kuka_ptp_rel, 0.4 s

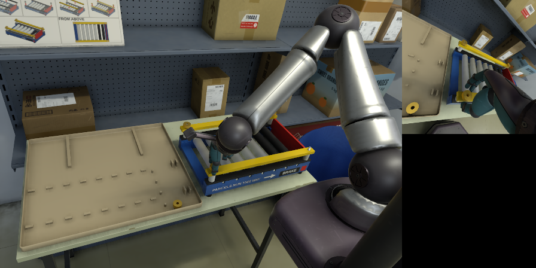R joints 10 56 67 128 80 -80 -38, 381 186 130, 0 1 -100, 90 -43 -1, 34, tips 15 22 124, 23 71 126, 6 71 126, -10 41 66, -21 39 60. Torso joints 668. Base. Camera -156 539 710, 71 -38 -59, -39 -91 13

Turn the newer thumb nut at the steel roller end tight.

PTP_REL {A1 18.91, A2 -3.33, A3 -1.29, A4 3.85, A5 -19.97, A6 35.92, A7 -37.02}
GRIP(34.0)
